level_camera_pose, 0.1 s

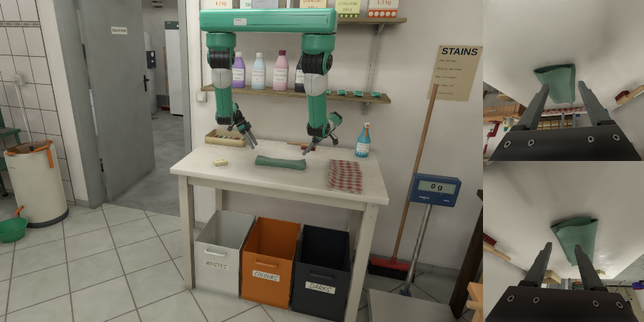R 370 580 1629, -45 84 30, -55 0 -83, 46. L 85 576 1715, 54 83 -17, 30 0 95, 60. Base. Camera 666, 1 37 93, 100 -2 0
R593645657455584530445500417046 L521644679554583483530500595060 B500500500

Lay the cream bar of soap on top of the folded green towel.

R593644657454584529448500415046
